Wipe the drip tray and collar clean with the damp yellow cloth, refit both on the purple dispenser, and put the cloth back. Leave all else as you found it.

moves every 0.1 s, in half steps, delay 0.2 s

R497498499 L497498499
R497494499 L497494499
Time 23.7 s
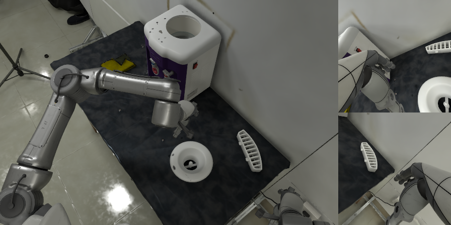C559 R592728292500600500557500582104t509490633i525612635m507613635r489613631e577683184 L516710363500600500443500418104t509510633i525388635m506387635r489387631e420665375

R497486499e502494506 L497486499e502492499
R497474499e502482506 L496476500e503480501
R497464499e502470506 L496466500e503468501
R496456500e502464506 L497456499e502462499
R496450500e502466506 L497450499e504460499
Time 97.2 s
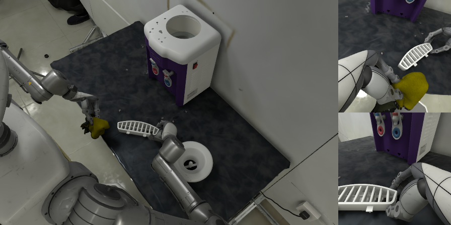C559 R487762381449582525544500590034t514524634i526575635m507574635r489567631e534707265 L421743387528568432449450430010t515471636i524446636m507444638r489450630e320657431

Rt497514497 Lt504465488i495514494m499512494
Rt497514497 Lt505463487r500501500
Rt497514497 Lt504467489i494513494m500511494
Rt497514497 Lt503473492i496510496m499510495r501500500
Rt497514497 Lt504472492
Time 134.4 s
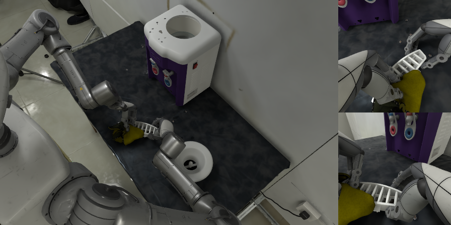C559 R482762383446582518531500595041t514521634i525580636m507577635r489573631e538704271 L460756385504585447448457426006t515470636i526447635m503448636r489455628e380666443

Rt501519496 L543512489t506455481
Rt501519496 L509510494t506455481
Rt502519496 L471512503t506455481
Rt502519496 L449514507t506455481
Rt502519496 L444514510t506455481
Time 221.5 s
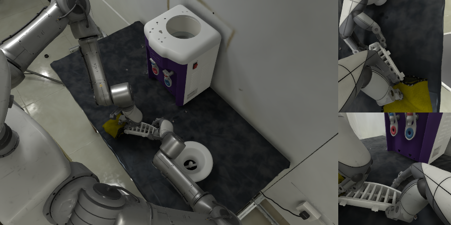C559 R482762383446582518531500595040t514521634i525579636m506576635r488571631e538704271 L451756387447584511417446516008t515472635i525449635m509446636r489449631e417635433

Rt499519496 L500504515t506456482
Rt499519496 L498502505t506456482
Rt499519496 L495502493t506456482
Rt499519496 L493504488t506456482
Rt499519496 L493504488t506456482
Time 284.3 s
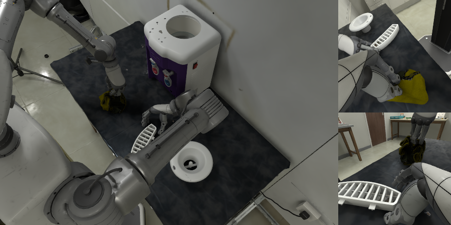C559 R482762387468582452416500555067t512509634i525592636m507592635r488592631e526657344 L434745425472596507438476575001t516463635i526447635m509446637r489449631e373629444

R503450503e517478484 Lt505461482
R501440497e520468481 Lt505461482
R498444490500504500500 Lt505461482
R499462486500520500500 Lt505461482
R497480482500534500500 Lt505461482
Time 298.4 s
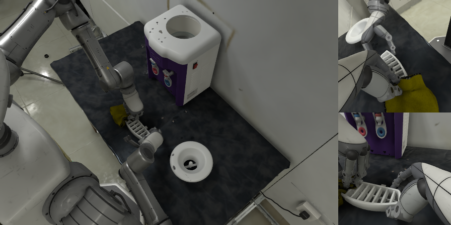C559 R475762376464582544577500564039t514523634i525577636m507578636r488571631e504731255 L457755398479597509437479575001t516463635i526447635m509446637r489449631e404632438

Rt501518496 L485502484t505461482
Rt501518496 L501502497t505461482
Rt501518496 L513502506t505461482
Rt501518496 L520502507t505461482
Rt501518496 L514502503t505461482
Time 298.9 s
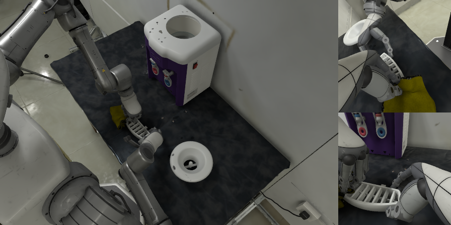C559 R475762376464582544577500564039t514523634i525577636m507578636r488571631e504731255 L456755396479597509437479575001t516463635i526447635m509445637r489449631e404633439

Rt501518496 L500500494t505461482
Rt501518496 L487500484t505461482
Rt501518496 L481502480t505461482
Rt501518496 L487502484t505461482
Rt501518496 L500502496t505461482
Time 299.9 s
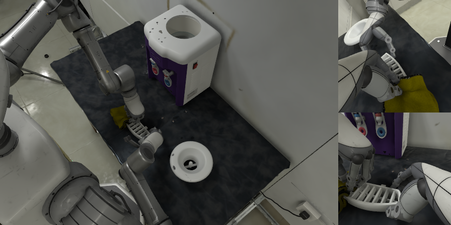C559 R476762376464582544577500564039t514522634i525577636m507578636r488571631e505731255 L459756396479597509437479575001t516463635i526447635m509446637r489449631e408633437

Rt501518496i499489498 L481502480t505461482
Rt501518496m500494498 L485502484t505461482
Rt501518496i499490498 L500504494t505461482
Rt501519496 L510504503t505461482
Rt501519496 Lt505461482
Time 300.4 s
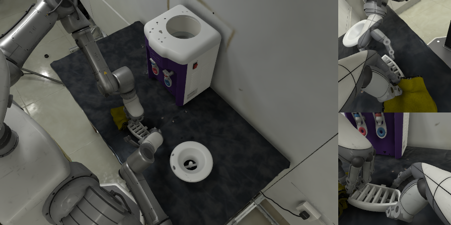C559 R475762376464582544577500564039t514522634i525577636m507577635r488571631e504731255 L457756393479597510437479575001t516463635i526447635m509445637r489449631e405635438

Rt501518496 L502502499t505461482
Rt501518496 Lt505461482
Rt501518496 Lt505461482
Rt501518496 L496500501499502498500t505461482
Rt501518496 L494494507t505461482e493496503
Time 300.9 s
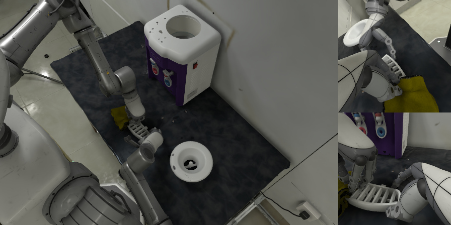C559 R475762376464582544577500564039t514522634i524577636m507577635r488571631e505731255 L458756393478597510437479575001t516463635i526447635m509445637r489449631e407634438

Rt501518496 L490488513t505461482e481496507
Rt501518496 L483486517t505461482e470496512
Rt501518496 L478488520t505461482
Rt501518496 L478492522t505461482
Rt501518496 L480498519t505461482
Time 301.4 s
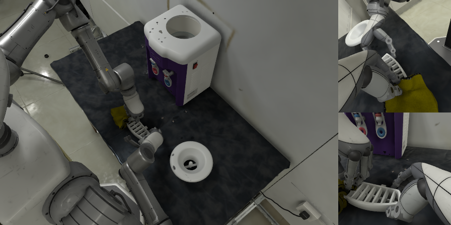C559 R475762376463582544577500564039t514522634i524577636m507577635r488571631e504730255 L456753397479597509437479575001t516463635i526447635m509445637r489449631e401633440

Rt501518496 L483502516t505461482
Rt500518496 L487504512t505461482
Rt500518496 Lt505461482
Rt500518496 L497500499t505461482
Rt500518496 Lt505461482
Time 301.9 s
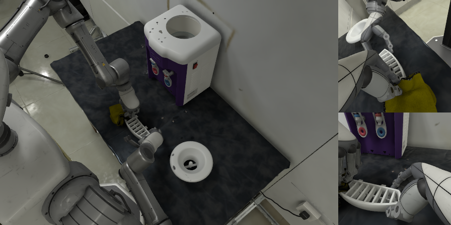C559 R475762376464582544577500564039t514522634i524577636m507577635r488571631e504731255 L452754402479597509437480575001t516463635i526447635m509445637r489449631e398632441

Rt500518496 Lt505461482
Rt500518496 L500500500t505461482
Rt500518496 L508500503t505461482
Rt500518496 L507502501t505461482
Rt500518496 L497502493t505461482
R499498498t500518496 L485500484t505461482
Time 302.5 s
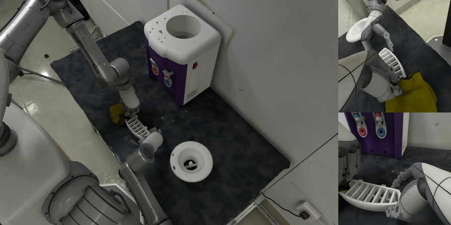C559 R475762376464582544577500564039t514522634i524577636m507577635r488571631e504731255 L453754403479597509438480575001t516463635i526447635m509445637r489449631e398633441

Rt500518496 L482500481t505461482
Rt500518496 L486502486t505461482
Rt500518496 L499502498t505461482
Rt500518496 L511502506t505461482
Rt500518496 L517502510t505461482
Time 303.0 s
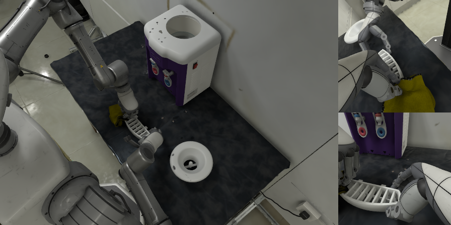C559 R475762376464582544577500564039t514522634i524577636m507577635r488571631e504730255 L451754400479597509437479575001t516463635i526447635m509445637r489449631e397633441

Rt500518496 L511500506t505461482
Rt500518496 L498500494t505461482
Rt500518496 L488502486t505461482
Rt500518496 L482502481t505461482
Rt500518496 L486502486t505461482
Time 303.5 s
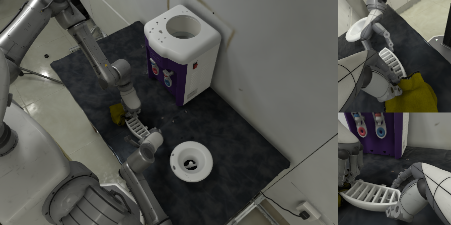C559 R476762376464582544577500564039t514522634i524577636m507577635r488571631e504731255 L453755401479597509438479575001t516463635i526447635m509446637r489449631e399633440

Rt500518496 L499502498t505461482
Rt500518496 L511502506t505461482
Rt500518496 L517502510t505461482
Rt500518496 L515502505t505461482
Rt500518496 L501502493t505461482
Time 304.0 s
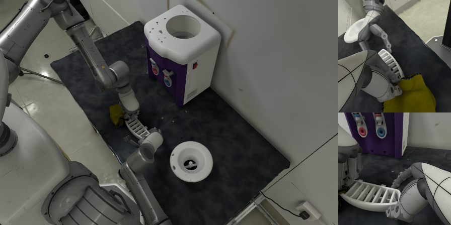C559 R475762376464582544577500564039t514522634i524577636m507577635r488571631e504730255 L453755401479597509437479575001t516463635i526447635m509446637r489449631e400633440

Rt500518496 L489502483t505461482
Rt500518496 L481502480t505461482
Rt500518496 L485502484498500501500t505461482
Rt500518496 L500502494t505461482
Rt500518496 L514504503t505461482
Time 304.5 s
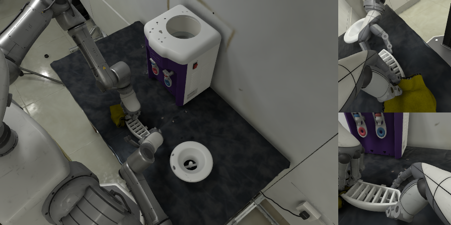C559 R475762376464582544577500564039t514522634i524577636m507577635r488571631e504730255 L452756398479597509438479575001t516463635i526447635m509446637r489449631e399634440

Rt500518496 L520502507t505461482
Rt500518496 L514502503t505461482
Rt500518496 L500502494t505461482
Rt500518496 L487500484t505461482
Rt500518496 L483502479t505461482
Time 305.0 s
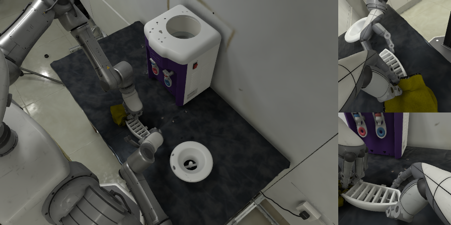C559 R476762376464582544577500564039t514522634i524577636m507577635r488571631e504730255 L456756400478597509438479575001t516463635i526447635m509446637r489449631e403634439

Rt500518496 L488502481t505461482
Rt500518496 L501502493t505461482
Rt500518497 L509504501t505461482
Rt499518497 Lt505461482
Rt499518496 Lt505461482
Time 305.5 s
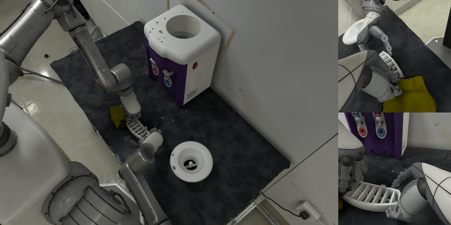C559 R475762376464582544577500564039t514522634i524577636m507577635r488571631e504730255 L455756397479597509438479575001t516463635i526447635m509446637r489449631e403634439

Rt499518496 L499502498t505461482
Rt499518496 Lt505461482
Rt499518496 Lt505461482
Rt499518496 L497496499t505461482
Rt499518496 L493492505t505461482e485500506
Rt499518496 L490488513502500499500t505461482e474504510
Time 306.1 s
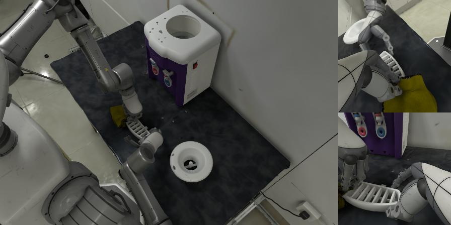C559 R475762376463582544577500564039t514522634i524577636m507577635r488571631e504730255 L455756397479597509438479575001t516463635i526447635m509445637r489449631e403634439

Rt499518496e501502502 L483486517t505461482e468502511
Rt499518496 L478488522t505461482
Rt499518496 L480492519t505461482
Rt499518496 L484496519t505461482
Rt499518496 L485502517t505461482
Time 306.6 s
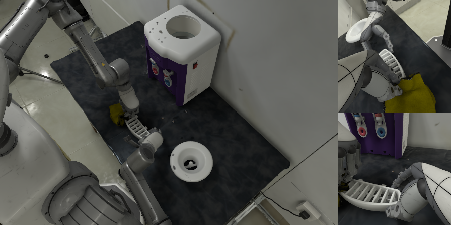C559 R475762376464582544577500564039t514522634i524577636m507577635r488571631e504731255 L451753403479597509437479575001t516463635i526447635m509445637r489449631e395633442

Rt499518496 L487504512t505461482
Rt499518496 L491502506t505461482
Rt499518496 Lt505461482
Rt499518496 Lt505461482
Rt499518496 Lt505461482
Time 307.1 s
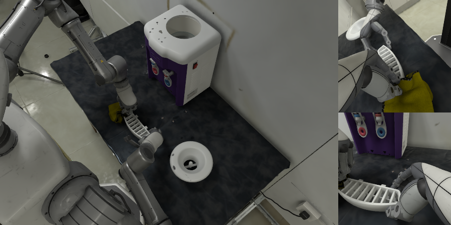C559 R475762376464582544577500564039t514522634i524577636m507577635r488571631e504731255 L449754406479597509437479575001t516463635i526447635m509445637r489449631e392633442

Rt499518496 L502500499t505461482
Rt499518496m500494499 L508502503t505461482
Rt499518496 L509502501t505461482
Rt499518496i500490498 L498500494t505461482
Rt499518496 L488500487t505461482
Rt499518496 L483502483t505461482
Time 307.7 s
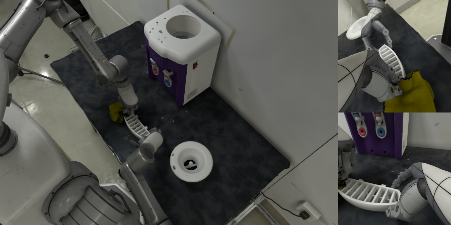C559 R475762376464582544577500564039t514522634i524577636m507577636r488571631e504731255 L450754406479597509437479575001t516463635i526447635m509445637r489449631e393634442

Rt499518496 L488502486t505461482
Rt499518496 L501500497t505461482
Rt499518496 L511500506t505461482
Rt499518496 L514502509t505461482
Rt499518496 L510502504t505461482
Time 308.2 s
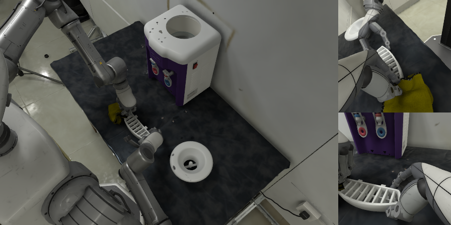C559 R475762376464582544577500564039t514522634i525577636m507578636r488571631e504730255 L449754405479597510437479575001t516463635i526447635m509445637r489449631e393634442

Rt499518496 L499500496t505461482
Rt499518496 L488500487t505461482
Rt499518496 L483502483t505461482
Rt499518496 L488502486t505461482
Rt499518496 L501502497t505461482
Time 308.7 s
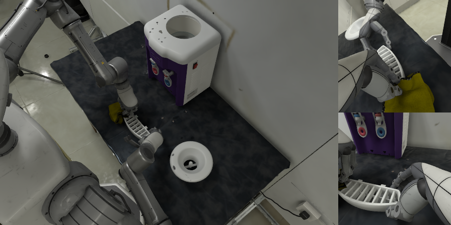C559 R475762376464582544577500564039t514522634i525577636m507578636r488571631e504731255 L449755404479597510437479575001t516463635i526447635m509446637r489449631e393635442

Rt499518496 L511502506t505461482
Rt499518496 L516502509t505461482
Rt499518496 L512502504t505461482
Rt499518496 L501500493t505461482
Rt499518496 L490500485t505461482
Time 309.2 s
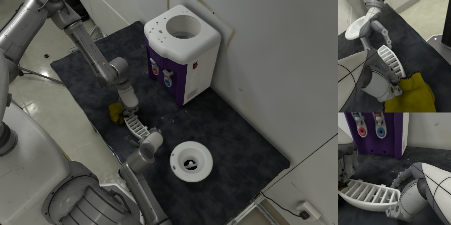C559 R476762376464582544577500564039t514522634i525577636m507578636r488571631e504730255 L451755405479597509437479575001t516463635i526447635m509446637r489449631e395635442

Rt500518496 L486502482t505461482
Rt500518496 L490502485t505461482
Rt500518496 L502502495t505461482
Rt500518496 L512502504t505461482
Rt500518496 L518502508t505461482
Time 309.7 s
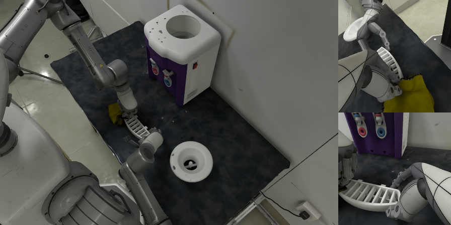C559 R475762376464582544577500564039t514522634i525577636m507578636r488571631e504730255 L450755402479597510437479575001t516463635i526447635m509446637r489449631e394636442

Rt500518496 L514502503t505461482
Rt500518496 L501500493t505461482
Rt500518496 L491500484t505461482
Rt500518496 L486502480t505461482
Rt500518496 L489502483t505461482
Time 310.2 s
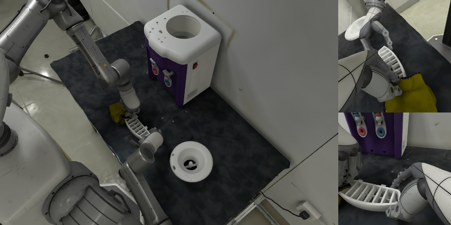C559 R476762376464582544577500564039t514522634i525577636m507578636r488571631e504730255 L452756402479597510437479575001t516463635i526447635m509446637r489449631e396636442

Rt500518496 L501502493t505461482
Rt500518496 L510504503t505461482
Rt500518496 Lt505461482
Rt500518496 L502502499t505461482
Rt500518496 Lt505461482
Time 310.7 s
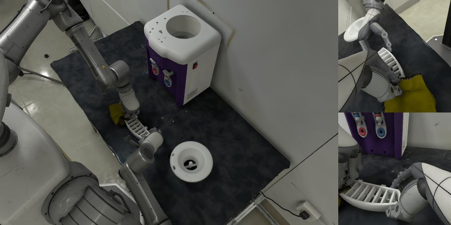C559 R475762376464582544577500564039t514523634i525577636m507578636r488571631e504730255 L452756401479597510437479575001t516463635i526447635m509446637r489449631e396636442

Rt500518496 Lt505461482
Rt500518496 L494494502t505461482
Rt500518496 L488482513t505461482
Rt500518496i498489498 L485476532496500495500t505461482
Rt500518496 L484478556490502485500t505461482
Rt500518496 L482484574486502475500t505461482
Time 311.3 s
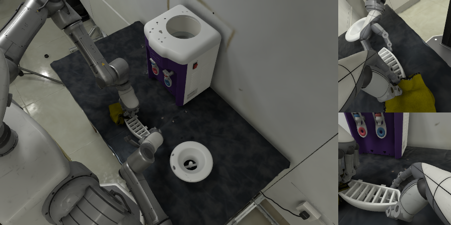C559 R476762376463582544577500564039t514523634i525577636m507578636r488571631e504731255 L451753405480598509437481575001t516463635i526447635m509445637r489449631e392634442

Rt500518496 L484488579483500474500t505461482
Rt500518496 L486490572484500476500t505461482
Rt500518496 L489492554488502481500t505461482
Rt500518496m500493498 L494496535493502488500t505462482
Rt500518496 L498498516498500494500t505463483
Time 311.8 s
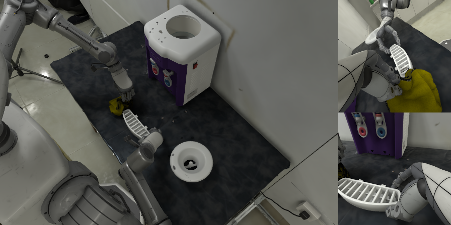C559 R475762376464582544577500564039t514523634i524577636m507578636r488571631e504730255 L448750423502600495436505577001t516462635i526446636m509445638r489449631e365647445

Rt500518496 Lt504466485i494519491m496513492
Rt500518496 Lt504466485
Rt500518496 Lt504466485
Rt500518496 Lt503474490i496515493m503510495
Rt500518496 Lt502480493i497512495m504508496
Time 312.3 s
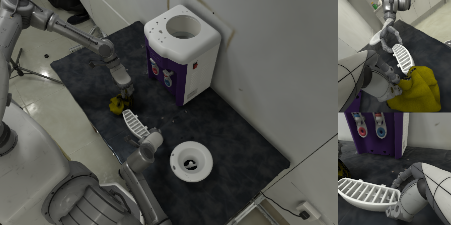C559 R475762376464582544577500564039t514523634i524577636m507578636r488571631e504731255 L448749426504600494436507577000t516462635i525446636m503446636r489450631e362649445

Rt500518496 L501498497499500498500t502480493m502508496
Rt500518496 Lt503477491i494513494m499510495
Rt500518496 Lt503477492
Rt500518496 Lt502480493i496512495m500509495
Rt500518496 Lt502480494m500509496
Rt500518496 Lt502480494
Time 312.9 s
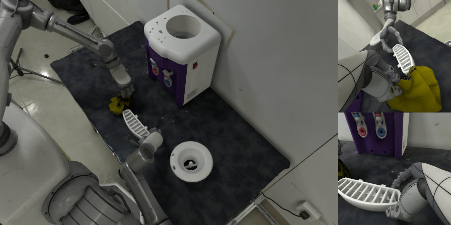C559 R475762376464582544577500564039t514523634i524577636m507578636r488571631e504731255 L448749426505600494436508577001t516462635i526445636m507445637r489449631e362649445

Rt500518496 Lt502480493
Rt500518496 Lt502480493
Rt500518496 L501496487504500505500t502480493
Rt500518496 L504492466508500514500t502480493e543460504
Rt500518496 L509486441514500525500t502480493e578432501
Rt500518496 L512482418520500533500t503476491i496515494m499510495e621404490
Rt500518496 L520484406521500530500t503473489i495516493m499511494e646412476
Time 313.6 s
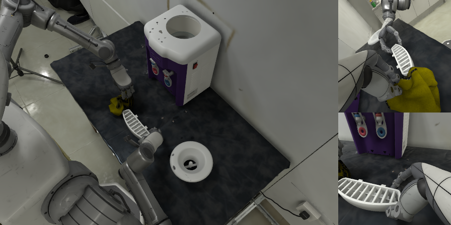C559 R475762376464582544577500564039t514523634i524577636m507578636r488571631e504730255 L448749421498600498436500577001t516462635i526445636m507445637r489449631e371641446

Rt500518496 L536494406514500520500t504469487i494518492m498512494e630446469
Rt500518496 L543504414506500509500t504466485i496520491m498512493e603486472
Rt500518496 L540508432t505462483i497522489m499513493e573506477
Rt500518496 L528510452t505461481i494521489
Rt500518496 L515518473t505463483i494519491
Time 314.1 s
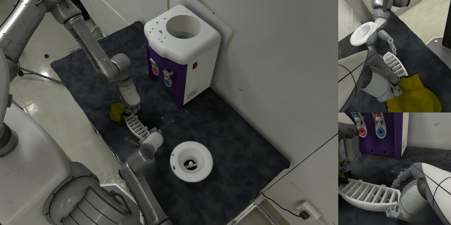C559 R476762376463582544577500564039t514523634i524577636m507578636r488571631e504731255 L456748398478597510438479576001t516463635i525447635m506446637r489449631e402628439

Rt500518496 L503522490t504467486i494517492m501512494
Rt500518496 L493520505t503475491i496513494m501510495
Rt500518496 L486514512t502479493i496510496m500508496
Rt500518496i500490498 L481508518t503476491i495512495m498509495
Rt500518496 L480504521t503476492i495512495
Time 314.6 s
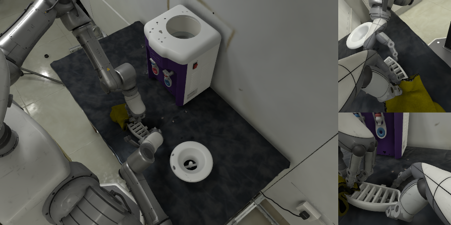C559 R475762376464582544577500564039t514523634i524577636m507578636r488571631e504731255 L459753395479597509438479576000t516463635i527448635m507446637r489449631e404633439

Rt500518496m499493498 L481502518t502479493i496510496m499509496
Rt500518496 L486502512t502479493
Rt500518496 L491500506t502478493
Rt500518496 Lt503478493
Rt500518496 Lt503478493
